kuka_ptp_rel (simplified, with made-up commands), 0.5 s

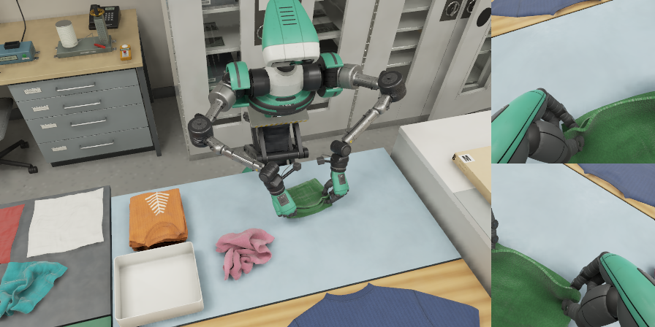R joints 94 40 -86 87 85 -62 38, 586 -85 833, -34 22 -91, 92 26 -28, 0, tips 16 37 123, 17 57 124, 7 45 63, -10 42 56, -22 42 51. L joints 125 35 -125 105 79 -49 99, 553 68 831, -16 -36 -92, -92 -28 27, 0, tips 16 -37 124, 16 -57 124, 7 -45 63, -10 -43 56, -22 -42 51. Torso joints 173. Base. Camera 1510 -416 2077, -69 12 -71, 17 98 -1

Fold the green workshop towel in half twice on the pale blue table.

R: PTP_REL {A1 2.15, A2 -2.13, A3 0.05, A4 -3.60, A5 4.82, A6 -5.96, A7 -1.70}
R: SET_thumb({thumb_x -0.1, thumb_y 1.1, thumb_z -0.1})
R: SET_index({index_x 0.2, index_y -2.0, index_z -0.7})
L: PTP_REL {A1 -0.27, A2 0.51, A3 2.77, A4 -2.76, A5 9.38, A6 -3.19, A7 -7.17}
